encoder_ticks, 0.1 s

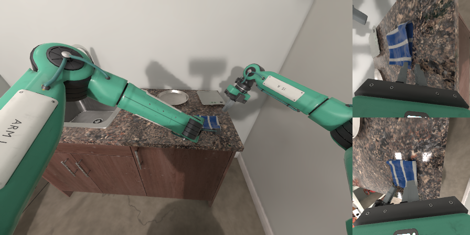R joints 89 49 -79 77 -72 88 -149, 687 -309 1007, 1 41 -91, -4 -91 -41, 0. L joints 114 -2 -124 100 -132 44 12, 613 -161 935, 64 -37 -67, -58 34 -74, 18. Torso joints 577. Camera 143 -9 1382, 79 -5 -61, -7 -100 0
3065,2610,1147,2921,1233,3046,349,0,3345,2027,633,3185,546,2547,2184,18,577

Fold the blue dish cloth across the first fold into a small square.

3065,2610,1147,2920,1233,3046,349,0,3336,2017,629,3156,557,2534,2167,18,577
